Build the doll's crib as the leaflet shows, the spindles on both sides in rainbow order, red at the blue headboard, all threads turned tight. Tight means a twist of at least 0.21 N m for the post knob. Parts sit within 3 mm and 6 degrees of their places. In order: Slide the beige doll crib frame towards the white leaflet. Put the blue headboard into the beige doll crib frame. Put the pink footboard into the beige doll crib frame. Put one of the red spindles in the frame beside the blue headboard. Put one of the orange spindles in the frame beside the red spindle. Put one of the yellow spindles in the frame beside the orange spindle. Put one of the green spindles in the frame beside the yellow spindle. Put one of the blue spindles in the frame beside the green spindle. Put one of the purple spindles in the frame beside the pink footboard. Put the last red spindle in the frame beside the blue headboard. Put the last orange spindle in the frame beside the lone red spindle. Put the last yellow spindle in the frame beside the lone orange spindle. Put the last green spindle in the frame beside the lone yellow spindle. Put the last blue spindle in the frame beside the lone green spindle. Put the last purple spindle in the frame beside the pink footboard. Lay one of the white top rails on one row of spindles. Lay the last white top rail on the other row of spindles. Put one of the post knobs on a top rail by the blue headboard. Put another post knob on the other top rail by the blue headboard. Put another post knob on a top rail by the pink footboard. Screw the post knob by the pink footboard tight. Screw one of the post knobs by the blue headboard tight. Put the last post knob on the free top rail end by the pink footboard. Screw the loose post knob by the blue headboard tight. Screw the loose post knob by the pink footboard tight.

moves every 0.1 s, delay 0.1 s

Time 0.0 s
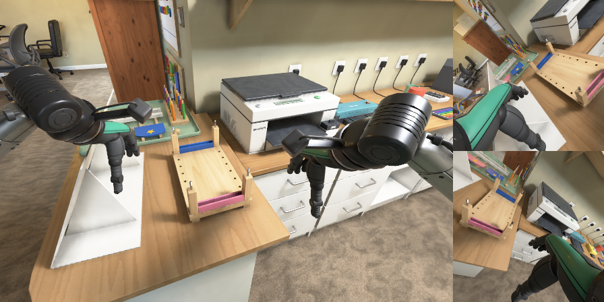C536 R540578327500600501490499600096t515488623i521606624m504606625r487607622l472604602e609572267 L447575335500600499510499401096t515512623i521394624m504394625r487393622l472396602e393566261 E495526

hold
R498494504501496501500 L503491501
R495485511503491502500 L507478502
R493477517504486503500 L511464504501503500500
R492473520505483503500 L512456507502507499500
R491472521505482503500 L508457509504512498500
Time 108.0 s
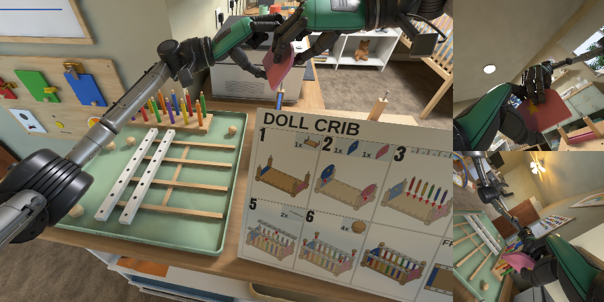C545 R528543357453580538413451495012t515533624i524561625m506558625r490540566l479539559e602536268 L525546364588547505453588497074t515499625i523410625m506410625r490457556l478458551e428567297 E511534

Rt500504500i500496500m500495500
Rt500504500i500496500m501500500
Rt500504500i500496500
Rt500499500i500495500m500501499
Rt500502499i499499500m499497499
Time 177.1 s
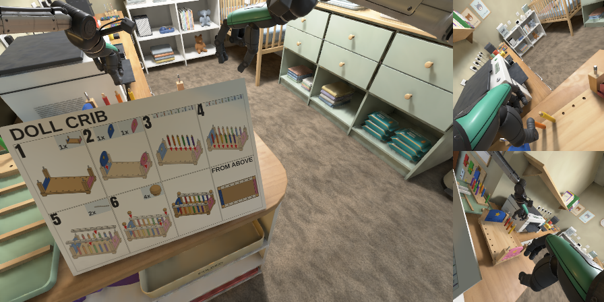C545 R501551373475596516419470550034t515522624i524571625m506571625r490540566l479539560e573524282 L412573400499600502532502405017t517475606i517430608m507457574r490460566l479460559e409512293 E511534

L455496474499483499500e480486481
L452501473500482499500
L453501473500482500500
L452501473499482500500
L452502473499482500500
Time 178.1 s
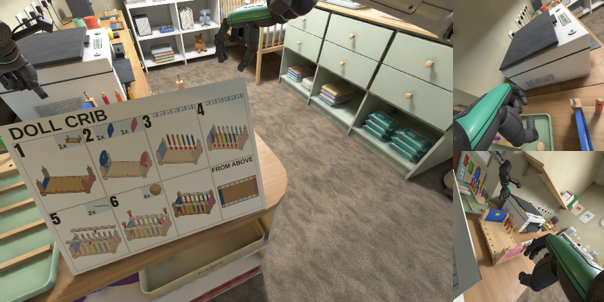C545 R501550372475596516419470550034t515522624i524571625m506571625r490540566l479539560e573524282 L366574375500600501580500440017t517475606i517430608m507457574r490460566l479460559e391508275 E511534

L452502473499482500500
L452502473499482500500
L454504474499482500500e495505495
L456507475499483500500e497505497
L465512480500487501500
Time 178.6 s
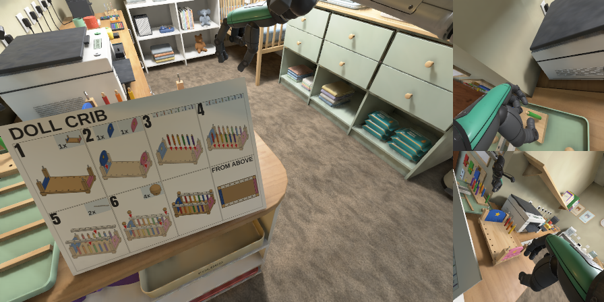C545 R501550373475596516419470550034t515522624i524571625m506571625r490540566l479539560e573524282 L341576361501600500595499470017t517475606i517430608m507457574r490460566l479460559e387511271 E511534

L478519487500492501500
L490521494500496501500
L497516499
L500509500
L501504500
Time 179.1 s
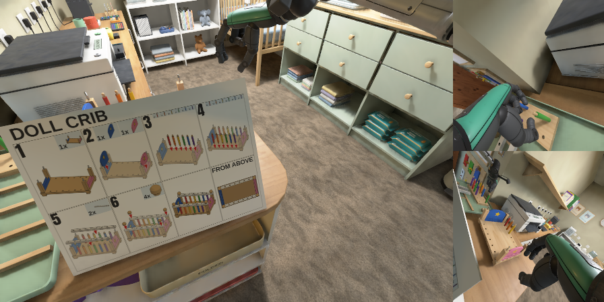C545 R501551373475596516419471550034t515522624i524571625m506571625r490540566l479539560e573524282 L337584358500600500597500475017t517475606i517430608m507457574r490460566l479460559e386515272 E511534

hold
L500500500
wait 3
L500508499
L500516499
L500521500
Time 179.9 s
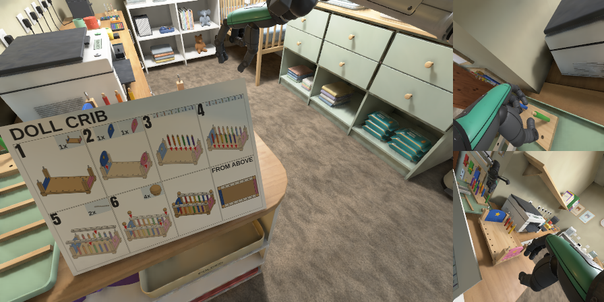C545 R501551373475596516419470550034t515522624i524571625m506571625r490540566l479539560e573524282 L337588358500600500597501475017t517475606i517430608m507457574r490460566l479460559e386516273 E511534

L500519500
L500515500
L500509500
L500504500
hold
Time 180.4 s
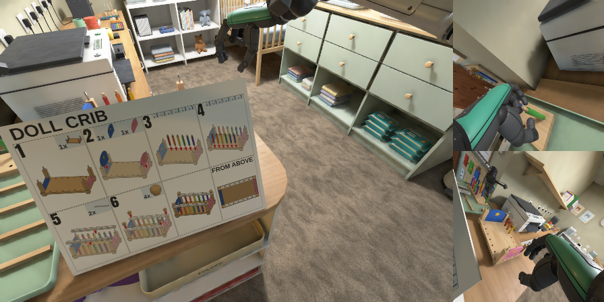C545 R501551373475596516419471550034t515522624i524571625m506571625r490540566l479539560e573524282 L337594358500600501597500475017t517475606i517430608m507457574r490460566l479460559e387518274 E511534

hold
hold
Lt500495500i500505500
hold
Li500505500
Li501506500
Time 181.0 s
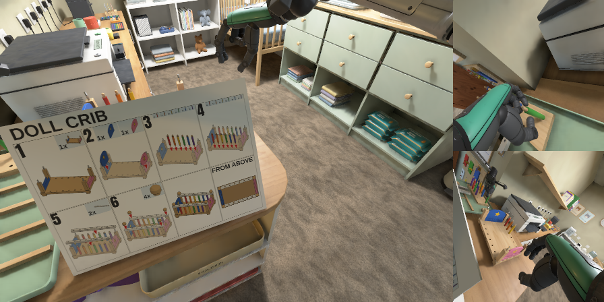C545 R501551373475596516419470550034t515522624i524571625m506571625r490540566l479539560e573524282 L337594358500600500597500475011t517471606i517435608m507457574r490460566l479460559e387518274 E511534

hold
Lt501498500i501506500
Lt500497500i500506500
Lt500497500i500506500
Lt500500499i500501499
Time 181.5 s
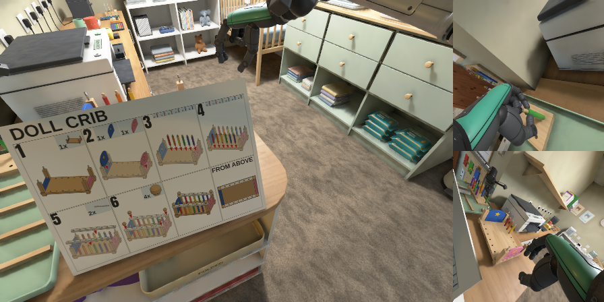C545 R501551373475596516419470550034t515522624i524571625m506571625r490540566l479539560e573524282 L337594358500600501597500475004t517469607i518443609m507457574r490460566l479460559e387518274 E511534

Lt501498498i501503497m500500499r500500499l500500499
Lt501495497i501505496m500500497r500500497l500500497
hold
Lt500495498i501506497m500500497r500500497l501500497
Lm500500497r500500497
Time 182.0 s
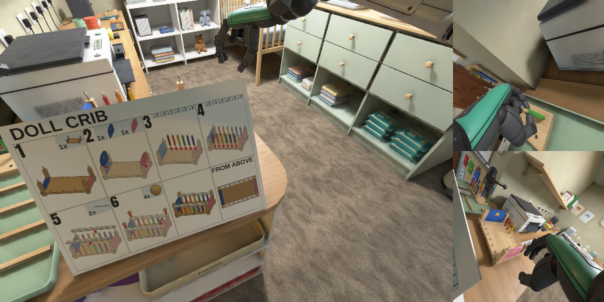C545 R501551373475596516419471550034t515522624i524571625m506571625r490540566l479539560e573524282 L337594358500600500597501475002t518467606i518443608m507457571r490460563l479460557e387518274 E511534

Lm500500497r500500497l500500498
hold
Lt499497498m500500497r500500497l500500498
R499499499
R491498494500498500500 L500496500m500500497l500499498
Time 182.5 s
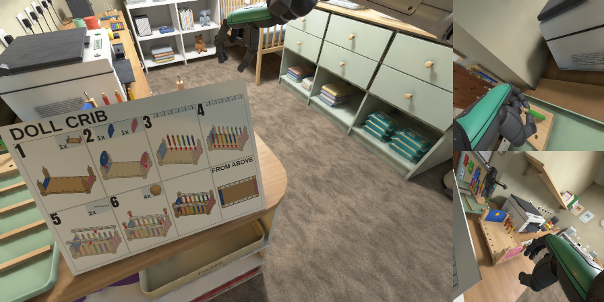C545 R501551372475596516419470550034t515522624i524571625m506571625r490540566l479539560e573524282 L337594358500600501597501475002t518467606i518443608m507457566r491460558l479460553e387518274 E511534

R481496489500496500500 L500491500m500499497r499499498
R471494484500493500500 L500484499
R467493482500493500500 L500477499r500499499l500499499
R469494483500493500500 L501464499
R476495486500494500500 L501452499m500499499r500498499l500499499
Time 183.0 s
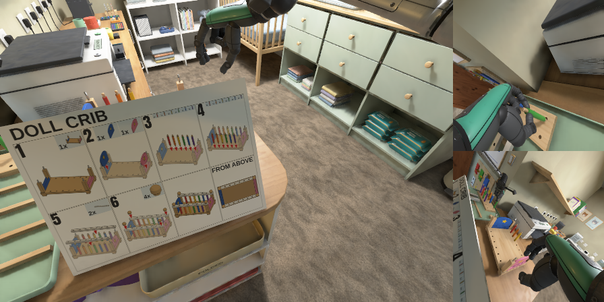C545 R488548365474596513414471542034t515522624i524571625m506571625r490540566l479539560e569523283 L337585358500600501597501475002t518466606i518443608m507456563r490459557l478459551e386515272 E511534

R484497491500496500500 L502445499
R490498494500498500500 L506446500499502499500
R495499497 L519454501499507499500e503480489
L534464501499512500500
L546478501500515500500
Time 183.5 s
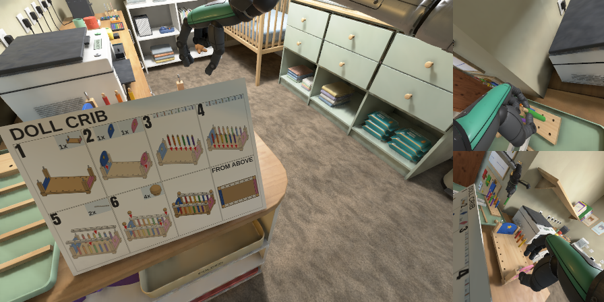C545 R483547362473596512412471539034t515522624i524571625m506571625r490540566l479539560e567523283 L344561358500600500594500466003t518466606i518443608m507455562r490457556l478458551e387506266 E511534

L551488502500517500500
L552495502500518500500
L549497502500517500500
L542498502500515499500
L535498501500512499500
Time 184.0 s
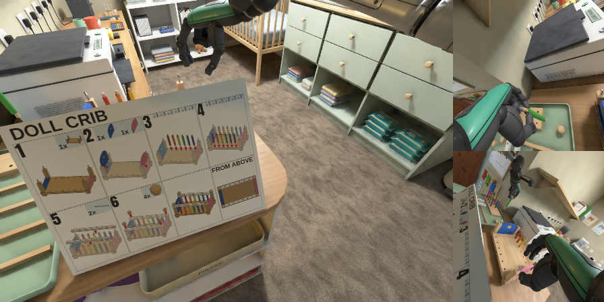C545 R483547362473596512413471539034t515522624i524571625m506571625r490540566l479539560e567523284 L368557359499600501581501441003t518466606i518443608m507455562r490457556l478458551e384504258 E511534

L525498501500509499500
L516499500500506500500
L507499500
hold
L500500500
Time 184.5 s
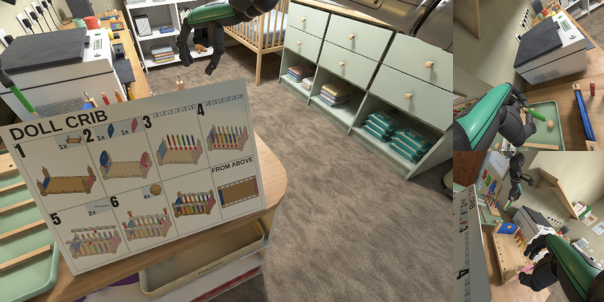C545 R483547362473596512413471539034t515522624i524571625m506571625r490540566l479539560e567523284 L375557359500600501575501434003t518466606i518443608m507455562r490457556l478458551e384504257 E511534

L500500500
hold
B500499494
B498497480
B497494463
B496492453
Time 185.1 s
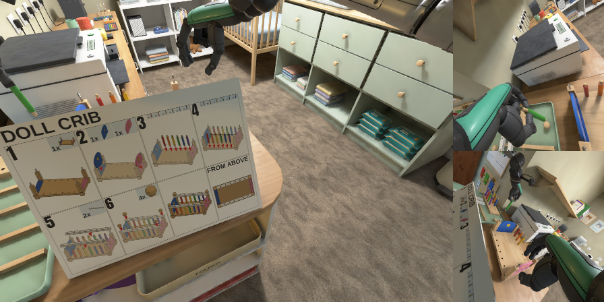C545 R483548362474596512412471539034t515522624i524571625m506571625r490540566l479539560e568523283 L375557359500600501575500434003t518466606i518443608m507455562r490457556l478458551e384504257 E511534

B496492455
B497494468
hold
hold
hold
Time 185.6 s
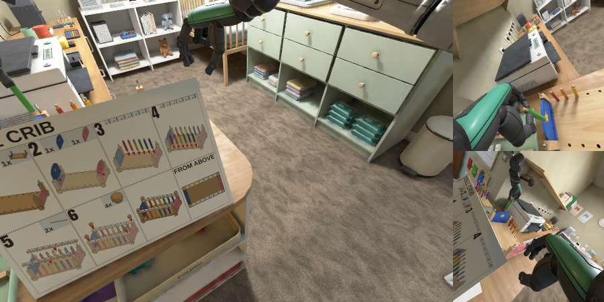C545 R483547362473596512413471539034t515522624i524571625m506571625r490540566l479539560e567523284 L375557359500600500575501434003t518466606i518443608m507455562r490457556l478458551e384504257 E511534

hold
hold
hold
hold
hold
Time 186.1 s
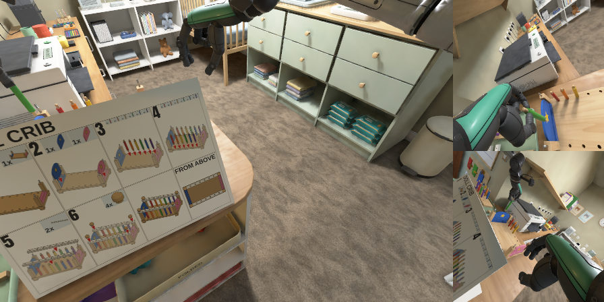C545 R483547362473596512413471539034t515522624i524571625m506571625r490540566l479539560e567523284 L375557359500600501575501434003t518466606i518443608m507455562r490457556l478458551e384504257 E511534

hold
hold
R499489500 L506498511500503500500t499498499i501508496
R497478501 L513496524500506500500
R496471502500499500500 L519494537500510500500
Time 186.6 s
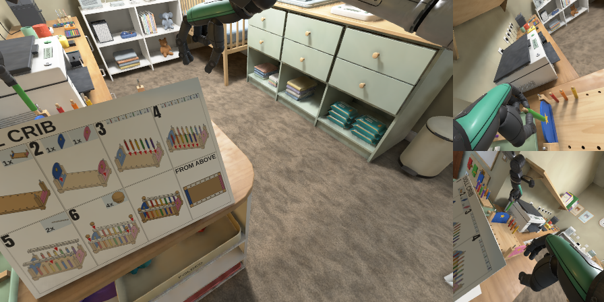C545 R483543363473596512413471539034t515522624i524571625m506571625r490540566l479539560e565522284 L377556364500600500573500431003t517466606i518443609m507455562r490457556l478458551e386503261 E511534

R496474503 L523494545500512501500
R497481502 L526493549500513501500
R498488501 L527494550501514500500
R500493500 L526499549501514500500
L524508546501512500500
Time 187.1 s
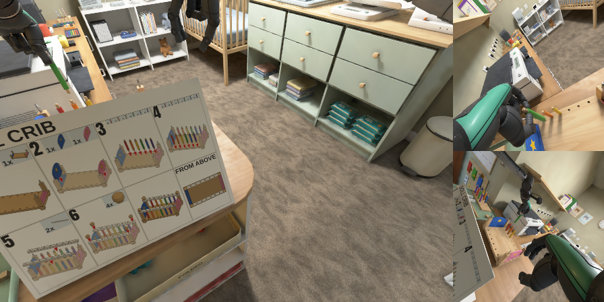C545 R481535364473596512412471538034t515522624i524571625m506571625r490540566l479539560e560518283 L390554387500600499555499417003t517467606i518443609m507455562r490457556l478458551e400503281 E511534

R500498500 L518526535501509500500
L511541522501506500500
L504550510
L501549504
L500543500
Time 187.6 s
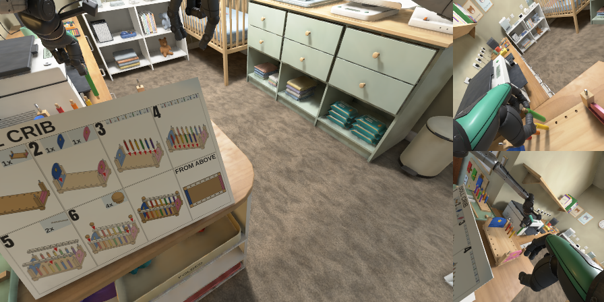C545 R481534364473596512412471538034t515522624i524571625m506571625r490540566l479539560e559518283 L395574398500600499547499412003t517467606i518443609m507455562r490457556l478458551e407513292 E511534

L500534500
L501523500
L500514500
L500506500
hold
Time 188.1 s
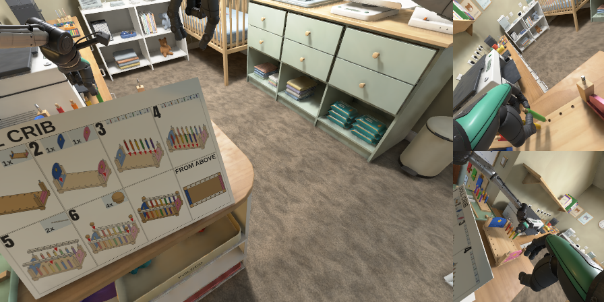C545 R481534364473596512412471538034t515522624i524571625m506571625r490540566l479539560e559518283 L395585398500600500548500412003t517467606i518443609m507455562r490457556l478458551e407517293 E511534

L500500500
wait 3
L500499499
hold
L499500499
L499500499
hold
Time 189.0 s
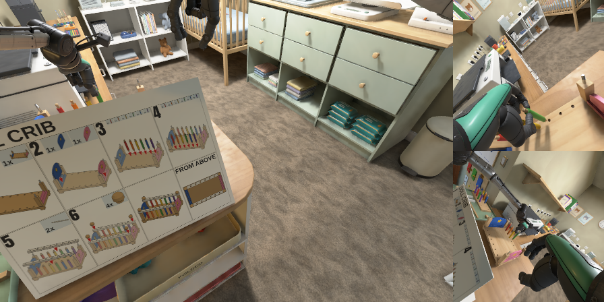C545 R481534364473596512412471538034t515522624i524571625m506571625r490540566l479539560e559518283 L395586398500600500548500412003t517467606i518443609m507455562r490457556l478458551e406517293 E511534

hold
L503501499502500500500
L505503499504500500500
L505503499
L503501500502500500500
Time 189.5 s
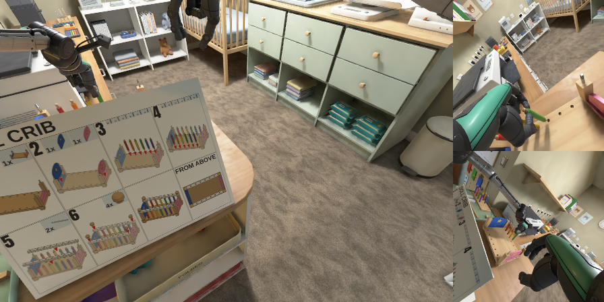C545 R481534364473596512412471538034t515522624i524571625m506571625r490540566l479539560e559518283 L396586397500600503548503412003t517467606i518443609m507455562r490457556l478458551e405516292 E511534

L502500500
hold
hold
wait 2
L500501500
L501502499
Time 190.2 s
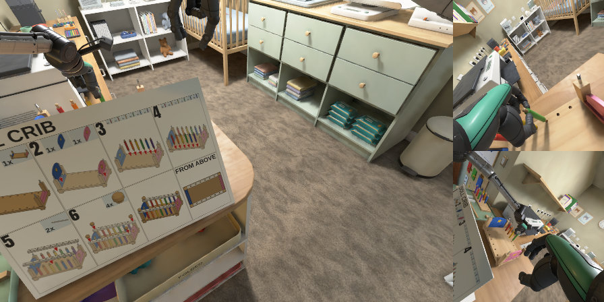C545 R481534364473596512412471538034t515522624i524571625m506571625r490540566l479539560e559518283 L397587398500600504548503412003t517467606i518443609m507455562r490457556l478458551e405516292 E511534

L501503499
L501503500
L500504500
L501504500
hold
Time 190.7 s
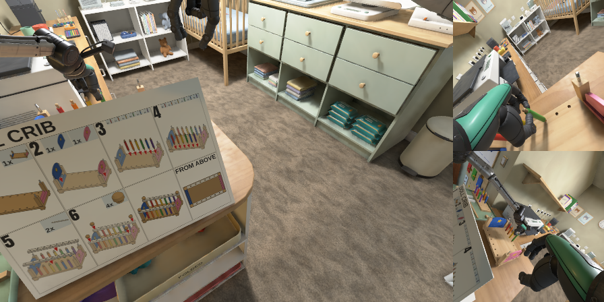C545 R481534364473596512412471538034t515522624i524571625m506571625r490540566l479539560e559518283 L397589397500600504548503412003t517467606i518443609m507455562r490457556l478458551e406516292 E511534

L500501500
hold
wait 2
L500502499
L500504499
L500506500
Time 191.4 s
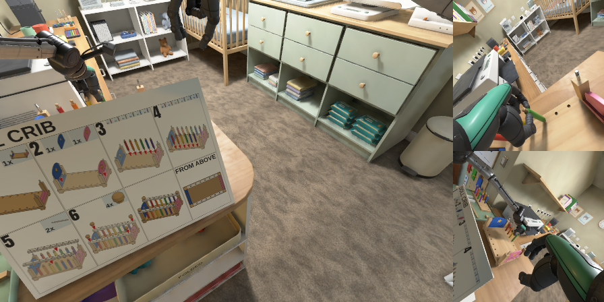C545 R481534364473596512412471538034t515522624i524571625m506571625r490540566l479539560e559518283 L397590397500600504548503412003t517467606i518443609m507455562r490457556l478458551e406517292 E511534

L500505500
L500503500
L500501499
L500501500
hold
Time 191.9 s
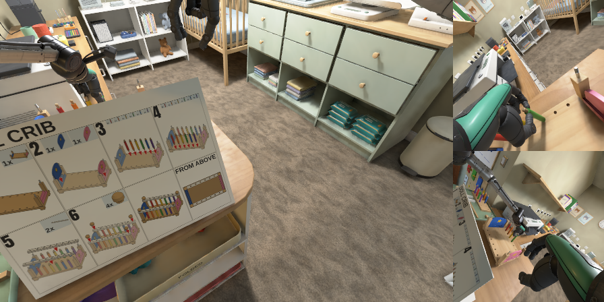C545 R481534364473596512412471538034t515522624i524571625m506571625r490540566l479539560e559518283 L397592397500600504548503412003t517467606i518443609m507455562r490457556l478458551e406517293 E511534

Lt501498499i502508495
hold
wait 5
Lt500499500i501504498
Lt499500500i500501500
Lt500501500i500499500
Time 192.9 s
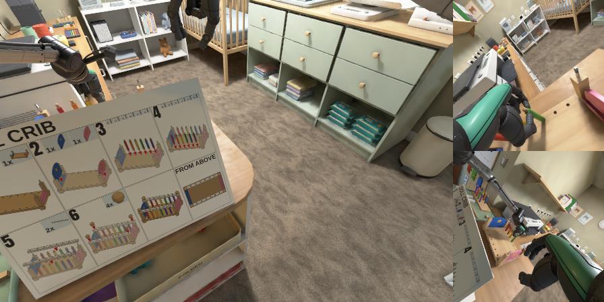C545 R481534364473596512412471538034t515522624i524571625m506571625r490540566l479539560e559518283 L397592398500600504548503412004t518467607i519442609m507455562r490457556l478458551e406518293 E511534

Lt500502500i499498500
Lt501503500i500498499
Lt500504501i500497500
Lt499508500i499491499m500501504r500500503l500501503
Lt499506501i498491500m500502507r500501504
Lt499502499m500501508r500502507l501502505
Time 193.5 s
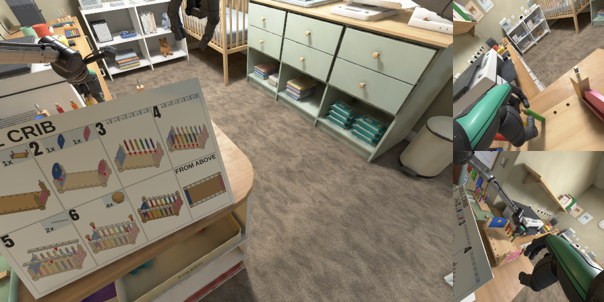C545 R481534364473596512412471538034t515522624i524571625m506571625r490540566l479539560e559518283 L397592398500600504548503412016t517476607i518433608m507456566r490458559l478459553e406518293 E511534

Li499498500m499500506l500501503
Lm499500505r500500503l500500503
Lm500500503r500500502l500500502
Lr500500502
Ll501500501
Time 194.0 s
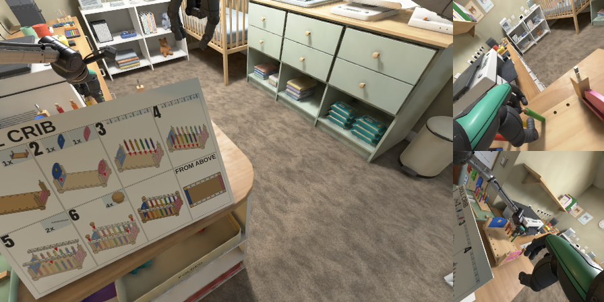C545 R481534364473596512412471538034t515522624i524571625m506571625r490540566l479539560e559518283 L397592398500600504548503412016t517475606i517431608m506456574r490459565l478460558e406518293 E511534

L500488499r500500501l501500501
L500467499
L496453496l500501501
L487453490500498500500e491480486
L475468481499495500500e486483481
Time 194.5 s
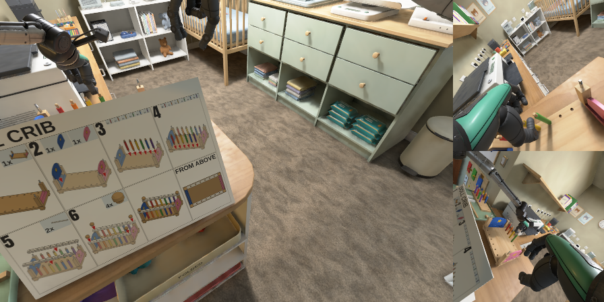C545 R481534364473596511412471538034t515522624i524571625m506571625r490540566l479539560e559518283 L395577396500600504548504413016t517475606i517431608m506456574r490459566l479461559e403512289 E511534

L464484473499493499500
L456497469499492499500
L454501467499492500500
L454502467499492500500
L455502467499492500500
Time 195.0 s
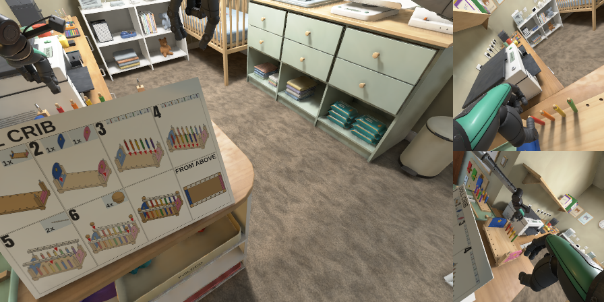C545 R481534364473596511412471538034t515522624i524571625m506571625r490540566l479539560e559518283 L372573380500600503561503421016t517475606i517431608m506456574r490459566l478461559e391509275 E511534

L454502467499492500500
L454502467499492500500
L454502467499491500500e482511475
L455502467499491500500e484512477
L455501467499492500500e486512477
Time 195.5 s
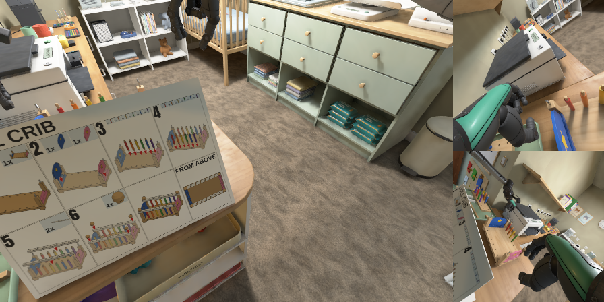C545 R481534364473596511412471538034t515522624i524571625m506571625r490540566l479539560e559518283 L349574363500600503572502430016t517475606i517431608m506456574r490459566l478461559e381515262 E511534

L455502467499492500500e487515479
L455502468499492500500e490513481
L455503468499491500500e493508484
L455501467499491500500
L455500467499492501500
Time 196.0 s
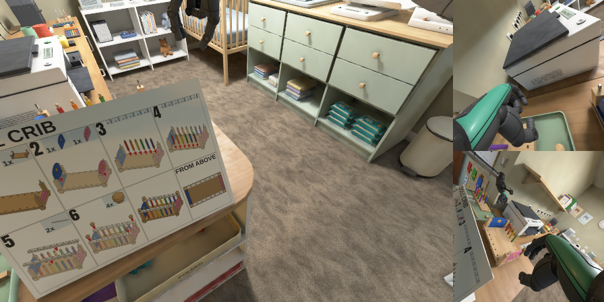C545 R481535364473596512412471538034t515522624i524571625m506571625r490540566l479539560e559518283 L326575347500600502581501441016t517475606i517431608m506456574r490459566l478461559e376520253 E511534

L455500467499492501500
L455501467499492500500
L454501467499491500500
L454501467499491500500
L456503468499492501500
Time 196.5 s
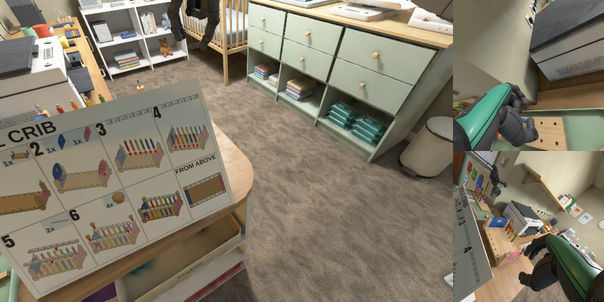C545 R481535364473596512412471538034t515522624i524571625m506571625r490540566l479539560e559518283 L305576333500600501588500452016t517475606i517431608m506456574r490459566l478461559e375522251 E511534

L459506470499492501500
L467512475499493500500
L478521482
L489523491499498500500
L496517497
